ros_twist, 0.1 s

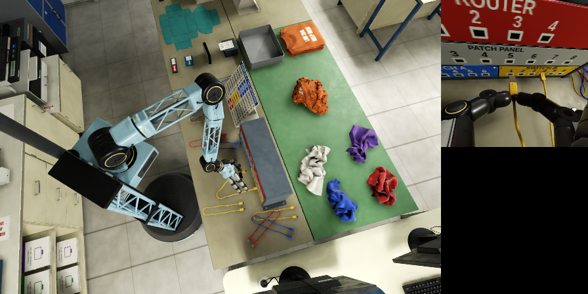R 378 -481 119, 33 -62 -72, -80 -58 14, 7, tips 0 -17 158, 30 126 155, 0 13 160, -30 121 161. Camera -26 -639 1659, 30 22 -93, 48 -88 -5

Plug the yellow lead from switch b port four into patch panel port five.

twist: {linear: {x: 0.036, y: -0.040, z: -0.011}, angular: {x: 0.00, y: 0.00, z: 0.00}}
gripper: {position: 0.000}
thumb: {thumb_x: 0.000, thumb_y: 0.000, thumb_z: 0.000}
index: {index_x: 0.000, index_y: 0.000, index_z: 0.000}
middle: {middle_x: 0.000, middle_y: 0.000, middle_z: 0.000}
ring: {ring_x: 0.000, ring_y: 0.000, ring_z: 0.000}
